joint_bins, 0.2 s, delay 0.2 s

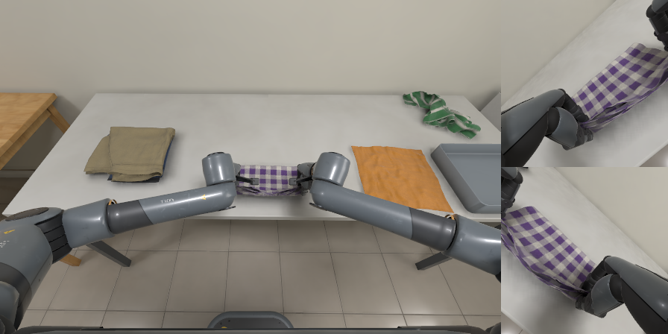R joints 28 57 -59 114 25 -63 64, 522 -175 846, -13 -2 -99, 99 6 -13, 0, tips 16 35 125, 24 51 125, 6 52 125, -13 48 121. L joints 39 41 -69 107 22 -72 74, 523 55 846, -13 2 -99, -99 7 13, 0, tips 16 -36 124, 24 -52 125, 6 -52 125, -13 -48 121. Torso joints 716. Base. Head 0 52. Camera 126 0 1464, 62 0 -78, 0 -100 0

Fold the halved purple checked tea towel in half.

128 128 128 128 128 128 128 0 128 128 128 128 128 128 128 128 128 128 128 128 128 128 128 128 128 128 128 0 128 128 128 128 128 128 128 128 128 128 128 128 128 128 128 128 128 128
